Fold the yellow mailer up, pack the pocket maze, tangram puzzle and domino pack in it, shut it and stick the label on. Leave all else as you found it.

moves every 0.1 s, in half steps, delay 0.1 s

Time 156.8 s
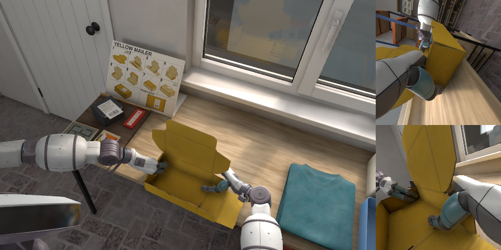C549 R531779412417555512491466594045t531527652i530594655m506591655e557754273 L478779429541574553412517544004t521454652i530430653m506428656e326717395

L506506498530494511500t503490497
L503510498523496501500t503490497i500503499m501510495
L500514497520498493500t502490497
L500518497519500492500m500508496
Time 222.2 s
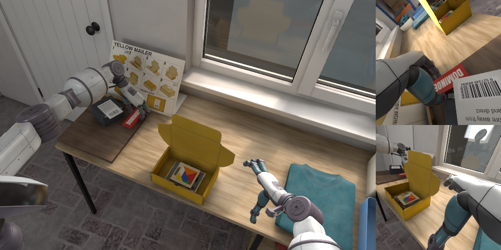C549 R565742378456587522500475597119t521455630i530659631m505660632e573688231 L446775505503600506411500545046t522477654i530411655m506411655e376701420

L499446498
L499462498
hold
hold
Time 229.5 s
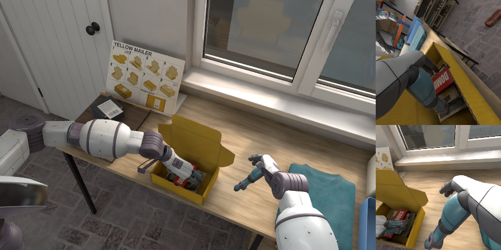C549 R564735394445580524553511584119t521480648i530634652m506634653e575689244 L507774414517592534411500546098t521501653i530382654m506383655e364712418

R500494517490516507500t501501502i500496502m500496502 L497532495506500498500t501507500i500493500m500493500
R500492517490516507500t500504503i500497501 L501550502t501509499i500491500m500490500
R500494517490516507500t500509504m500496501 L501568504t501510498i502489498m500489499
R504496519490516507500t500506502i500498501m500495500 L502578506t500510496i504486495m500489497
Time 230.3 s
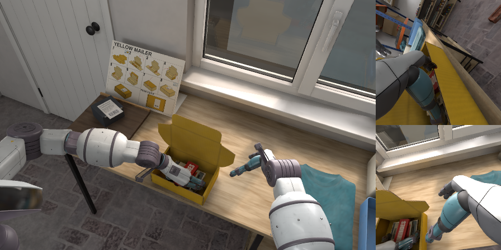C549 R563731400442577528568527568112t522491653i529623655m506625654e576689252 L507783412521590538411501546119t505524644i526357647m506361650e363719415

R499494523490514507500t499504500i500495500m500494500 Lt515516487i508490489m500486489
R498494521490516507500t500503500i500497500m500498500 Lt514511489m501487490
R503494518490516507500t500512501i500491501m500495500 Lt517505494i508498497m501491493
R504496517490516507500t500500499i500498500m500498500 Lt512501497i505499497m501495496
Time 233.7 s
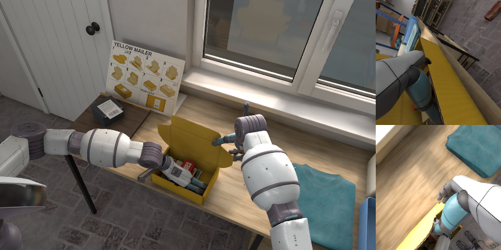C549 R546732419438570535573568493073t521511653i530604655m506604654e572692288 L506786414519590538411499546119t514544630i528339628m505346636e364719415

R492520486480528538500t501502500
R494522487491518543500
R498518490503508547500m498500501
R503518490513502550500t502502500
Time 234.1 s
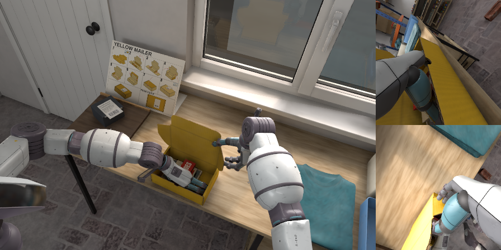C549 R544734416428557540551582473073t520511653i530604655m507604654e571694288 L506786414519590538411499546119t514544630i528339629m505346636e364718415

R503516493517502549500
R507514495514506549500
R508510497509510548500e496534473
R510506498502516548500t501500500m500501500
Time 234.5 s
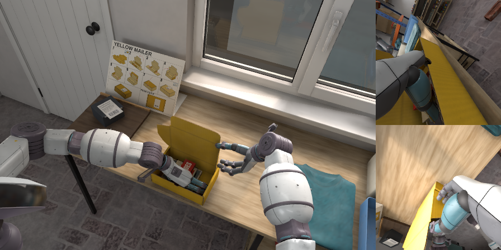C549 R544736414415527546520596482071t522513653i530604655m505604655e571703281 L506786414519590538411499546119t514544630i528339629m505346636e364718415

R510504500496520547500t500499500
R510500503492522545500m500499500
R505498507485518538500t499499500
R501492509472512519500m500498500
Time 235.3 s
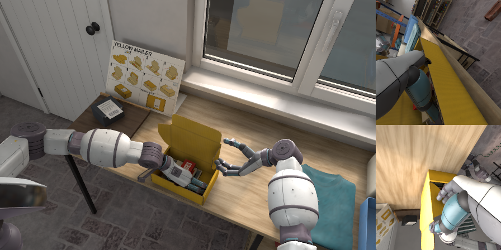C549 R546732416420510560479588458072t521512653i530604655m505605655e570705284 L506786414519590538411499546119t514544630i528339629m505346636e364718415

R453500520465494502500
R451510520486488505500e484498548
R459518521511484505500m501500500
R472522522531482503500i500499500m500501501
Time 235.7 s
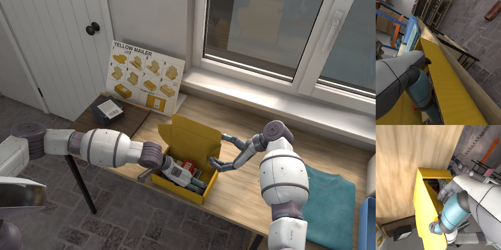C549 R538732419418522552482577439072t521512653i530605655m505603654e567702297 L506786414519590538411499546119t514544630i528339629m505346636e364719415

R483526521542480500500
R490524524548480498500
R489524522545482498500
R493516515529488499500
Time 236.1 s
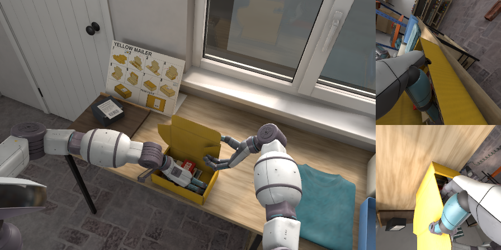C549 R533736423411510544490590458072t522511653i529604655m505604655e565707299 L506786414519590538411499546119t514544630i528339629m505346636e364719415

R499508508512496499500
Rt498502500
R501502504497502500500i502500500
R508496497484508501500
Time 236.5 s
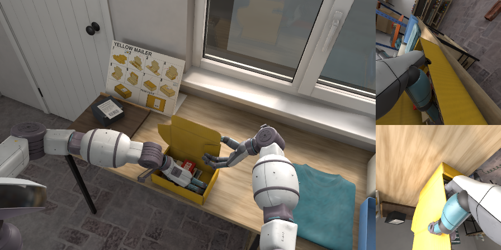C549 R532737424409505540492595469073t523510653i528604654m505604655e564710299 L506786414519590538411499546119t514544630i527339629m505346636e364719415

R515486490465516502500t497503500i503500500
R521480485455518502500
R523476484453518503500t498502500e507462510
R523480484453518503500
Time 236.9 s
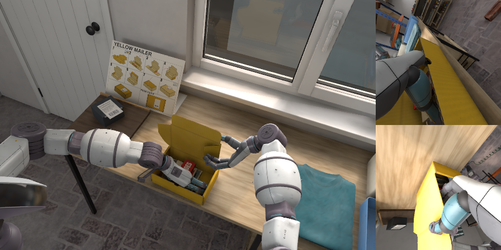C549 R534734423412512546487587452072t521512653i531605654m505604655e565706299 L506786414519590538411499546119t514544630i528339629m505346636e364719415

R525480483453518503500i500498501 L499516498
R533484477461516503500t500499500 L494488492
R547486470470512502500t501499500i499498500 L490456482e485480510
R566490459484506501500 L487428475e480470514
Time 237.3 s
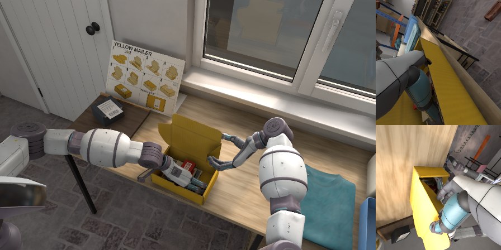C549 R539731419418525551477568430070t520513653i531604655m505604655e566700301 L506785413519591538411499546119t516542631i528341630m506346636e363718415

R574496453t501499500i499501500 L484422474t501497502i500501501m500501501e482468513
R552500466i499501500 L489452481t501497502i500502501m500502501e487480506
R520502486 L497482492t500500502i501501502m500501502
Lt500498504i501502503m500502503
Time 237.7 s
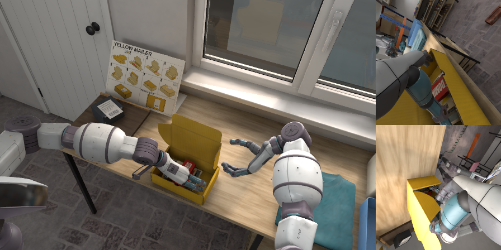C549 R552730411419527552474563427071t521512653i530604655m505604655e568698296 L503771409519590538411500546119t521537635i529343632m506347637e360713417

Li500502503m500502503
Li500504504
L500500500i500504504
Li500504504
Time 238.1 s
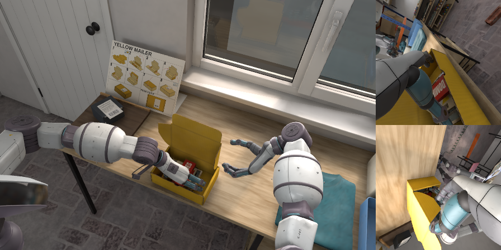C549 R552730411419528551475563426071t521512653i530604655m505604655e568698296 L503772409519591538411500546119t521535639i530346636m506349640e360712417

R500500500 Lt500494503i500504502m500504501
Lt500502499i500501501m500500501
L500500500t500499500i500502501m500501500
R499500498 Lt500494503i500506503m500502501
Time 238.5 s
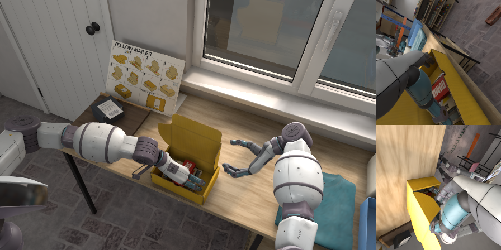C549 R552730411419528552475563426071t521512653i530604655m505604655e568698296 L503772409519591538411500546119t521532641i530351639m506352641e360712417

R499500496503496498500t500499500i500501500m500501500 L499496498t500499501i500501502m500501501
R502504486520480483500 L489472491i500499499m500499500
R504508478540462470500t500498500i500502500m500502500 L478448486497498500500t500498502i500502501m500501501
R504508471549452461500 L468442489490488497500t500502499i500502502m500502502
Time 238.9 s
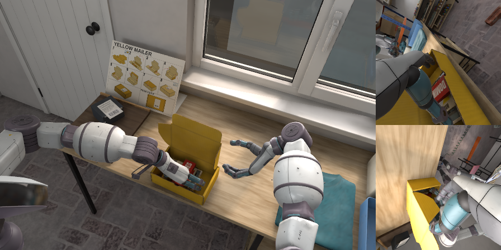C549 R552730409417528549481568429072t521512653i530604655m505605655e569698295 L503770408519591538411500546119t521531642i530352641m506352642e359712418

R501510467552450459500i500502500 L459456497484478494500t500498501m500504504
R503510469552450459500t501498500m500501500 L450468508480470492500t500497502i500502503m500504504
R504510471552450459500i500502500m500502500e519486436 L446478513477468492500t500496502i500504504m500505504
R502508472552450459500 L444482517474466491500i500505504m500505504
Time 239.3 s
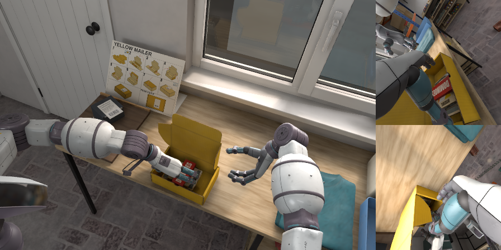C549 R553733402413539530525588459075t521510653i530606655m505606655e572696285 L494760407518593531406507533119t521530643i530354643m506355645e350711417

R501506470552450459500t500498500i500502500m500502500 L441482520474466491500t500497501i500507504m500505503e428504484
R499508467552450459500 L441482520474466491500t500496503i500507504m500506504
R500508466553450461500t500498500i500502500m500502500 L441480520477466492500t500497502i500506504m500506503
R499510467551450462500 L443482520477466492500t500494503i500505503m500505503
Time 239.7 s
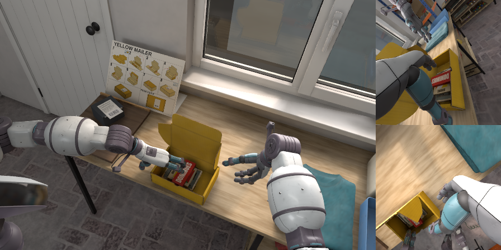C549 R553735396419556517558581506079t521508653i530608655m505608655e575694270 L482756411517597518402516508119t521525645i530362649m506361650e335712414

R497510468551450462500t500498500i500502500m500502500 L446482523475466493500t500496502i500505503m500505503
R494510470553452461500e501484404 L447484529474466491500t500496502i500505502m500504502
R491510470553452461500t500498500i500502500m500502500e498480403 L450482533474464491500t500496502i500505502m500505501
R487512470553450461500e496478410 L454482535474464491500t500496502i500505502m500504501
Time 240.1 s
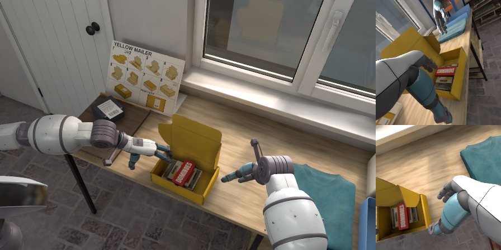C549 R553738389433573513567551554083t521506653i530610655m505610655e575692252 L471752415520598505404520481119t521520649i530367652m506368654e322713410

R485512471551450462500t500497500i500502500m500502500 L457482540474462491500t500495503m500504501
R482516471547446462500t500496500i500503500m500503500 L459484546473460489500i500503501m500504500e460492481
R474520470540444463500t500497500i500502500m500502500 L463484548471460491500t500495502i500504501m500505500
R458524471529440461500t500495500i500504500m500505500 L465484554471460491500t500495501i500505500m500505500
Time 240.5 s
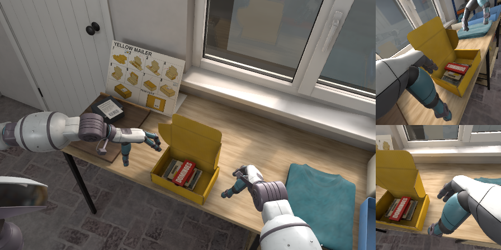C549 R550741383451585520549508587088t521504653i530612655m505612655e574688235 L462748423526596493414520452119t521515651i529372654m506373654e312712406

R440530476521436456500t500498500i500502500m500502500 L467484555471460491500t500495501i500505500m500505500
R428530487517434454500t500495500i500505500m500505500 L472482554471462491500t500493501i500504500m500504500
R421532499515434455500t500498500i500503500m501502500 L478484552473462489500t500493501m500502500
R422528511513436456500t500495500i500505500m501506500 L485482552474460491500t501483502i500508501m500505500
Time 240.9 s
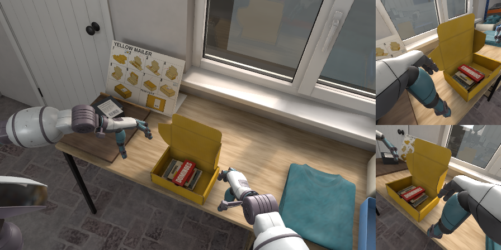C549 R540747379472594518505483598096t521499653i530616655m505616655e573688232 L456744433536591481433512427109t521508653i529379655m506379654e306712403

R424526521513440459500t500498500i500502500m500503500 L493482549473460492500t500498500i500502500m500503500
R430522532512448462500t500495500i500505500m500505500e503534564 L503478547471458496500t500499499i500503499m500505500e522500514
R434520541510452466500t500498500i500502500m500502500 L511478544468456500500t500501499i501502499m500505500e537500521
R438518551511454468500t500495500i500505500m500505500 L523476543468454503500m500505500e554500528
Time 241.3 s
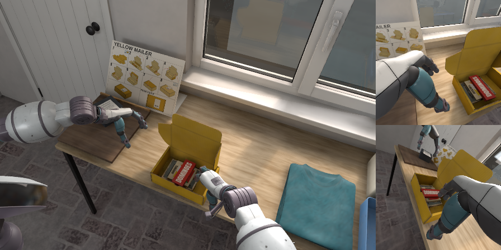C549 R525752383494598519458480589106t521495653i530621655m506621655e574695243 L454740443547584475456497410097t521500654i529383655m506383654e308712403

R439518555510454469500t500498500i500502500m500503500 L532476539468452503500t500496500i500506500m500505500e566502532
R439518560510456469500t500495499i500505499m500505500 L540476536466452504500t500496500i500506500m500505500e576500535
R438516561511456468500t500498500i500502500m500502500 L545474532466454504500t500496500i500506500m500505500e583496535
R439518560511456468500t500495498i500504498m500505499 L548472530466454504500t500496500i500505500m500505500
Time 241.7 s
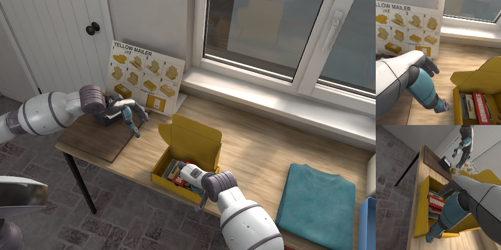C549 R513756394509596527428488569116t521490653i530626655m506626655e573703261 L460735451555579471488473404087t522497653i530390654m506389654e320713409

R444520556511458470500t501499500i500501500m500502500 L550476526468456503500t500496500i500505500m500505500
R469534546506472481500t501496498i500505498m500505498 L555482515473464504500t500496500i500503500
R498550536t501500500i500501500m500501500 L558490503481474504500t500496500
R515560529t500496498i500503498m500504498 L564496487491486501500i500503500
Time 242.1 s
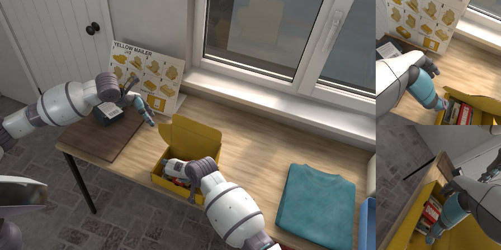C549 R504761407519591537411500546119t522486652i530630653m506630654e570708278 L471730456562573470516451414076t522492653i530395654m506395654e338712415

R516562526t500501500i500499500m500500501 L568504475498494501500t500490500i500507500m500504500e558500510
R512562524t500497498i500503498m500503498 L568506467t500498500i500500501m499500500
R507564517t500494497i500506497m500505497 L560506470i500497500m500499500
R504558509t500490495i500510494m500509494 L538506481i500496500m500498500
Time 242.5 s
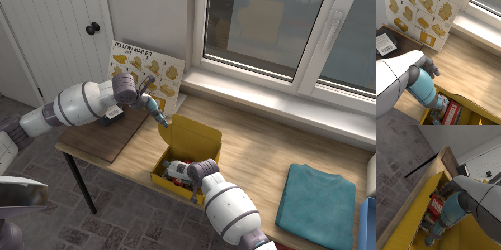C549 R507773412519591537411500545119t522484650i530631652m506633654e567714282 L484730452563572471522447418066t522485653i530400655m506398654e351712417

R502554503502500499500t499487494i501511493m500511493 L514502492
R500560500t501487493i503512491m500511492e492516506
R498558501t503488492i505511489m500507494 L500504503
R498552501t498493493i506511489m502509492
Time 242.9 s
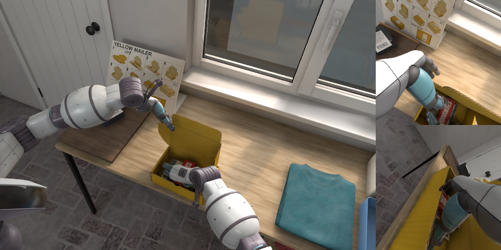C549 R507780413516590540411495545119t522471645i524647642m505644645e566718281 L489731449563572471522448418072t521488653i530396655m506396654e356713417

Rt498495495i507507493m503509494
Rt503497496i507501498
Rt506498497i502498503m505503499
Rt506504503i499499500m502501499
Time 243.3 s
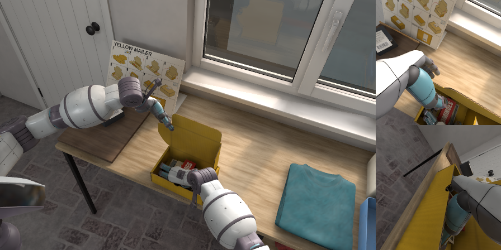C549 R506785414518590539411498546119t515463637i531658631m504655636e565719282 L488731450563572471522448418072t521488653i530396655m506396654e355713417

Rt505506505i499497502m500499500
Ri500496503 L502502503
Rt506506506i500495504m500498501 L505504504
Rt505507505
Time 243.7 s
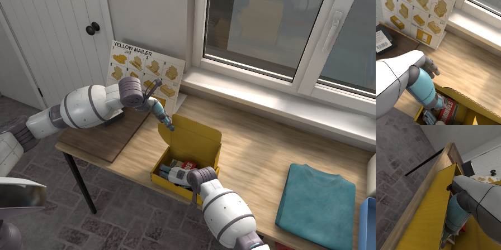C549 R507785414519590538411500545119t516464637i529660629m505655636e565719283 L489731449563572471522448418072t521488653i530396655m506396654e355713417

Rt505508506i501494504m500498501
Rm500498501
Rt505509506i501493504m500497501
L501504502492492503500
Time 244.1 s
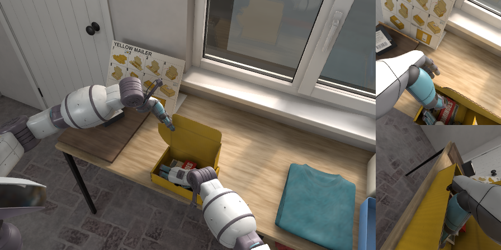C549 R507785413519591538411500545119t516464637i529660630m505654636e565719283 L489731449563572471522448418072t521488653i530396655m506396654e356713417

Rt505510507i501492505 L498506501481478508500
L497508500469468512500
Rt505512508 L497508500466464514500e539490504
Rt505513508i501491506m500497502 L498510497465464512500e537492504
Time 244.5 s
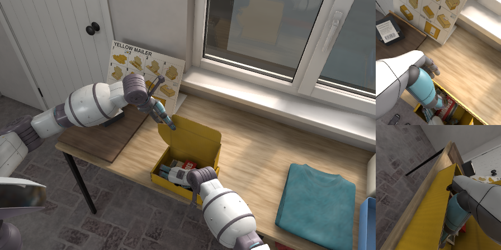C549 R507785413520591538411501545119t516464638i529660630m505653636e565719283 L488732449564571470537438431072t521488653i530396655m506396654e360713417

L498510494465466510500
Rt505514508i501490506 L497514492463468504500
L498516490461468496500
Rt505515509i501490506m500496501 L496520488459474487500m498500500
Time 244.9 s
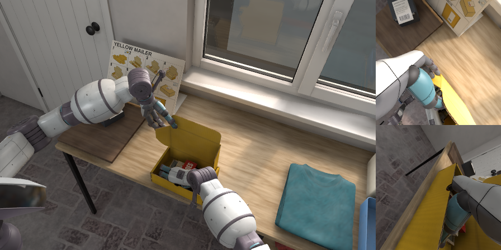C549 R507785413520590538411500545119t516465638i528659630m505653637e565719283 L488733447568567468554426459073t520489653i530396655m507396654e366713417

L495520489463484475500
Rt505517509i501489506 L496520491466494465500t502499500m498500501
L495520493469500459500t502499500
Rt505518510i501489507m501496501 L496518498469498459500
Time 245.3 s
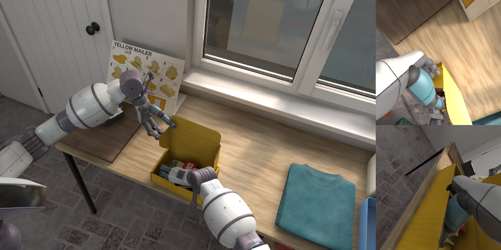C549 R507785413520590538411501545119t516466638i528658630m505652637e565718283 L487735444581544461542410485073t521489653i530396655m505395654e362723413

L496514501467492460500m500501500
L495510503464486466500e472556463
L496506508462482470500e479548466
L499502508461480476500
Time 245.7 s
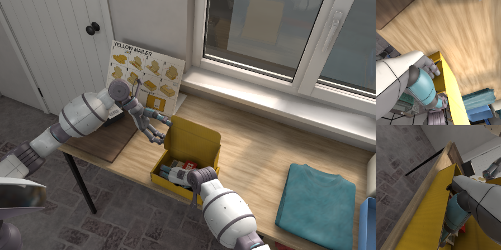C549 R507785413520590538411500545119t516466639i527658631m506652637e565718283 L485736444591514461518402509072t522488653i530396655m505395655e356736405

L503502508459478480500t499500500
L507496507463482496500
L513488505470492521500
L519480506479500539500i499502500
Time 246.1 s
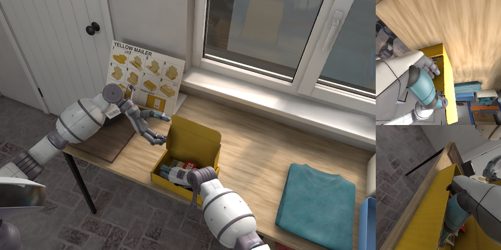C549 R507784413520590538411500545119t516466639i527657631m506651637e565718283 L484734447596498473509407536073t521488653i530394655m505396655e354743400

L523482506482502547500i500502500
L532488497479504544500i500501500m501500500
Rt505515509i504492505m500498501 L546494478477506533500
Rt504511507i505496503m500500501 L553504468484510519500
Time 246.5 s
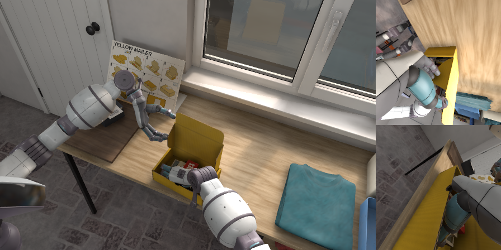C549 R508784414520591537412500547119t517467639i524653633m506650638e565718283 L488732447593520469534420549073t522489653i530396655m506396654e364731409

L556516465496516501500
Rt503514508i506496503m501501500 L553522475511520485500t497496500i500499500
L549528483524524476500
Rt501514508 L549530486531526471500t497490501i500502500m500501500
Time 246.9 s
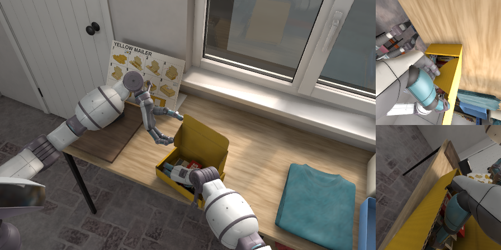C549 R509783414519591538413498549119t520465639i523653634m503646640e565718282 L495733443592514463532419548081t524497653i530396655m506396654e372730409

Rt501513507i506497503m503504499 L551532486535528470500t498482501i500508500m500504500
Rt501512507 L549528486531524478500t498471499i500513499m501508499
Ri507499502m504506498 L539520482t499458497i500518498m501510498
Rt501510506
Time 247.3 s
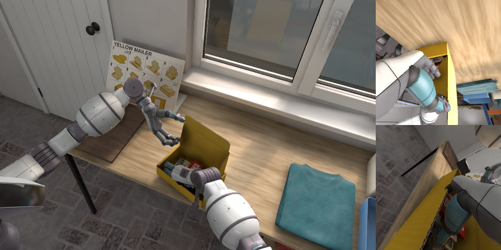C549 R509782414517591538413496549119t521464638i522652634m502644640e566718281 L498736444589500454516406530075t524498653i529405654m506401654e372735405

Rt501509504i507500501 Lt499467497i500505499m500502499
Rt504508504i503501500 L520502493507506507500t498510501i501488502m499497502
Rt504506503m501504499 Lt498522503i501480502m499493502
Lt498523502i501477501m500491501
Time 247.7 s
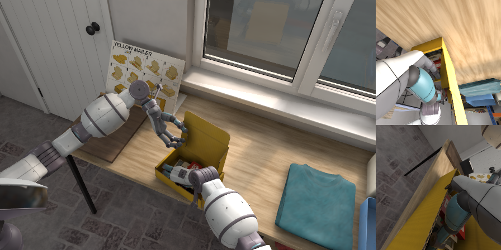C549 R508784413519591536412499548119t519465639i527653634m505647639e565718282 L502737440587504451519405526045t522471652i530408654m506403654e375735405

Rt503507504i503499501 Li500483500
Rt502506505i503500501m500504499
Rt502504503i503502499m500505498
Rt502503503 L499506506i501500500
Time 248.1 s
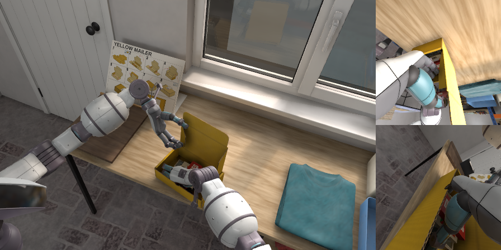C549 R508784413519591536412499547119t519465639i527654634m505647640e565718283 L502737440587505451520405525076t521488653i530387655m506396654e375734406

Rt502503502i502500500 L499508506i501502500
Rt502504502 Li501504500
Rt503506502 Li501505500
Rt503506503i501498501m500505498 Li500506500
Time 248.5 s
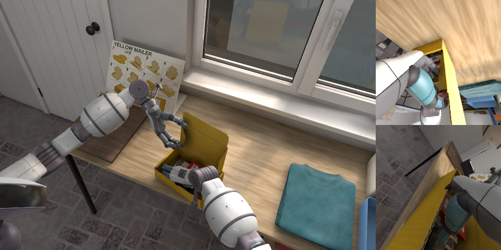C549 R508784413519592536412499547119t519464638i528656633m506647640e565718283 L502738441587505451520405526076t521489653i530389654m506395654e375734406

Rt502506504i501497502m500504499 Li500507500
Rt502507505 Li500507500
hold
Rt502508505i501496503 Li500504500
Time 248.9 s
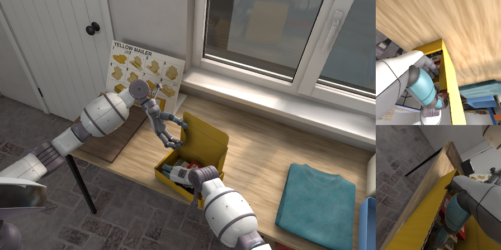C549 R508784413519591536412499547119t519465638i528655634m505647640e565718283 L502738441587505451520405525073t521489653i530395654m506395654e375734406

Rt502507504i501497502 L493502515505500497500
L477498533515504490500
Rt503506503i501498501 L466496546513502484500i501502500
L468496545502498482500
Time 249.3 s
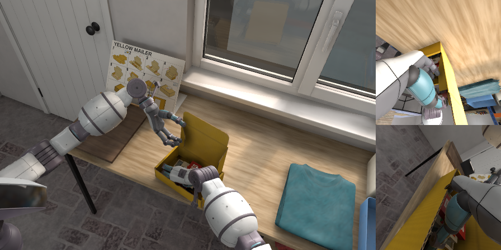C549 R508784413519592536412500547119t519465638i528655634m505647640e565718283 L499737445586505450517403519072t521489653i530397654m506395654e373734406

Rt502505503 L478500535487494482500
Rt502506504 L487498526474490484500i500500501
Ri501497502 L494498519469484495500
L498496511475480513500
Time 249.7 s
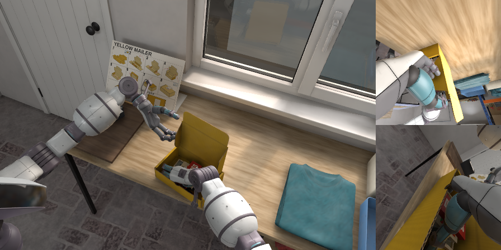C549 R508784413519591536412500547119t519465638i528655634m505647640e565718283 L494735451589490455504405530072t521489653i530397655m506395654e370737405

L501492509481480525500i500499500e489482512
L503490508482480530500
L505494507481480533500
L508492504481482533500m500501500
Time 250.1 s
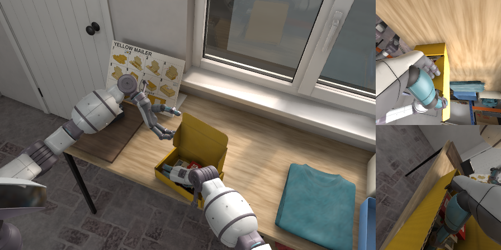C549 R508784413519591536412500547119t519465638i528655634m505647640e565718283 L494734453595500469515412545072t521489653i530397655m506395654e369735406

L512490504484490533500
L516490506488506535500
L521488505491518536500
L526488502492524535500e577404534
